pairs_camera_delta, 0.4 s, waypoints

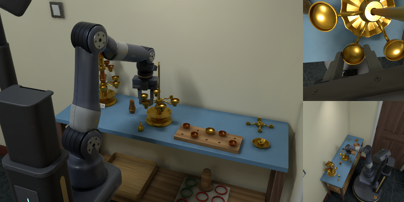R -25 3 1399, 1 89 46, 98 7 -16, 41. Base. Camera 774, -1 -89 -46

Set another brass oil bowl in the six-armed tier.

position x=+0 y=+1 z=+0 grip=+15 | base forward=+0 left=-1 turn_left=+0.0
